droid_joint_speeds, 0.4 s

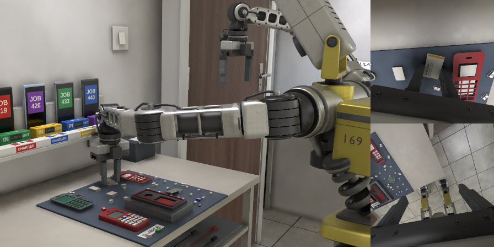R joints 134 17 -102 83 -49 98 -116, 401 -44 332, 0 0 -100, 0 -100 0, 110. L joints 80 37 -83 53 83 -86 12, 578 328 21, 0 0 -100, -7 -100 0, 33. Torso joints 287. Base. Camera -486 1020 466, 71 -67 -20, -68 -73 2

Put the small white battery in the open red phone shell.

[0.00, 0.00, 0.00, 0.00, 0.00, 0.00, 0.00, 0.00, 0.07, 0.14, 0.04, 0.26, 0.01, -0.13, 0.14, 0.72, 0.000, 0.000, 0.000, 0.000]
